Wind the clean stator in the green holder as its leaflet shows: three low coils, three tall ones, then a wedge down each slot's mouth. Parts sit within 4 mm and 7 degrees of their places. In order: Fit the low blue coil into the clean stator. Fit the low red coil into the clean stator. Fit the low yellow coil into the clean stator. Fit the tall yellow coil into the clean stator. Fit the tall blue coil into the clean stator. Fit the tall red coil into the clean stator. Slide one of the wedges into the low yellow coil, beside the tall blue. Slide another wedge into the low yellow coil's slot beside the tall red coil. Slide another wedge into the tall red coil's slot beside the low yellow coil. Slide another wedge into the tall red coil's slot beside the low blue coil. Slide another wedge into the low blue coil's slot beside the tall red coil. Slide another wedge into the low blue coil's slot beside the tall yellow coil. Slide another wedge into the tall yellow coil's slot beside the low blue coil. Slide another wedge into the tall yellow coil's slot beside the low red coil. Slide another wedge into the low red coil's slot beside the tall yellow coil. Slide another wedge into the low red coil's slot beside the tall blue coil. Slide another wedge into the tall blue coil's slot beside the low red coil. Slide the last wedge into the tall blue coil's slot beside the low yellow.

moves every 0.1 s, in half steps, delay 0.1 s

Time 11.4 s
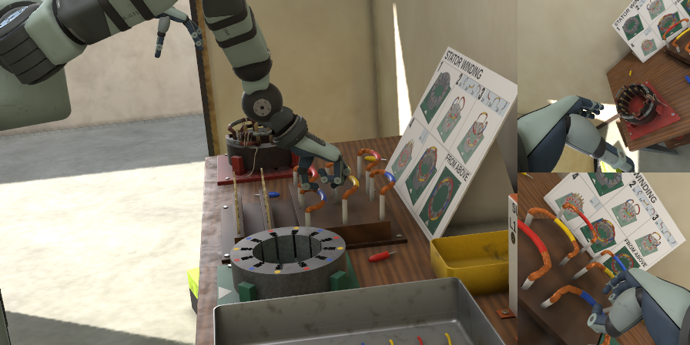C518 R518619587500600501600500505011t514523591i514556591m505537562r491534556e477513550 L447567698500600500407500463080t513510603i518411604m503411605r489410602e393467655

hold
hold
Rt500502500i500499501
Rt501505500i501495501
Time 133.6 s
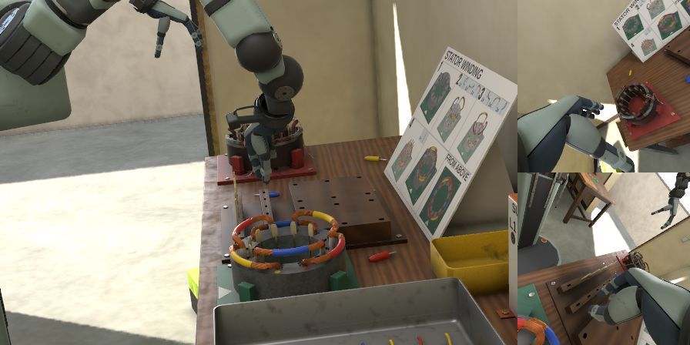C518 R492602572501600497464503593008t512524605i513554606m505537562r492534555e468495554 L447567698500600500407500463080t513510603i518411604m503411605r489410602e392467655

R453550557502530500500
R476564527502516500500
R491558511
R496542501
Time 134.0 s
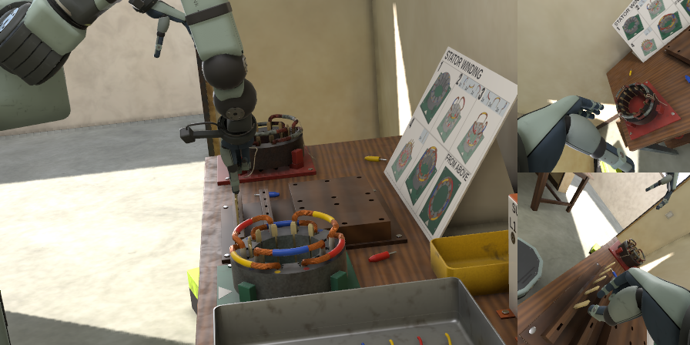C518 R479613588499600499493501600008t512525605i513554606m505537562r492534555e471499558 L447567698500600500407500463080t513510603i518411604m503411605r489410602e393467655

R496522500
R498510500
R498502502
hold
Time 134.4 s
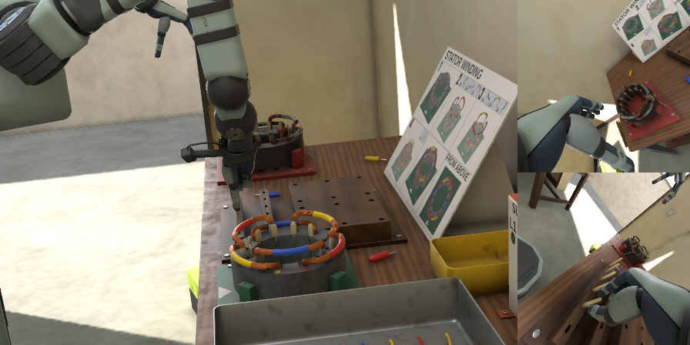C518 R479619588499600499494501600008t512525605i513554606m505537562r492534555e475505558 L447567698500600500407500463080t513510603i518411604m503411605r489410602e392467655

hold
hold
Rt500505500i500495500
Rt500506500i501494500
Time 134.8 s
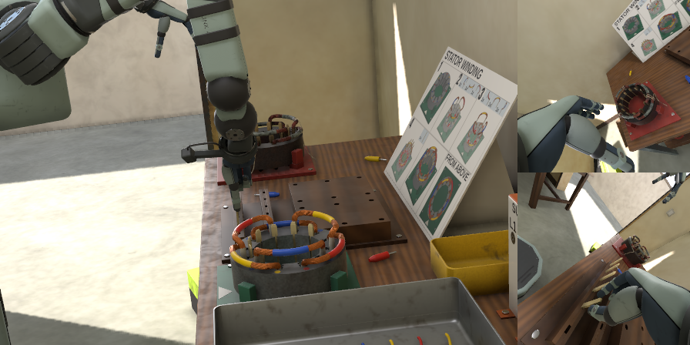C518 R479619588499600499494501600008t512525605i513554606m505537562r492534555e475505558 L447567698500600500407500463080t513510603i518411604m503411605r489410602e392467655

Rt500506500i501493500
Rt500506500i501493500
Rt500502499i500497499
hold
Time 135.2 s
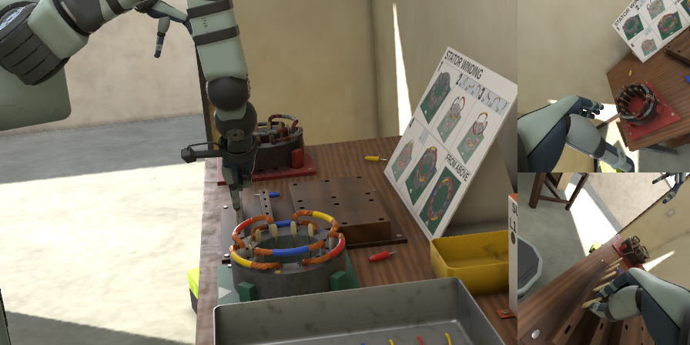C518 R478619588500600499493501600001t512529605i513548606m505537562r492534555e475505558 L447567698500600500407500463080t513510603i518411604m503411605r489410602e392467655

R498492500m500500499r500500499
R498478500
R498464500
R498454500
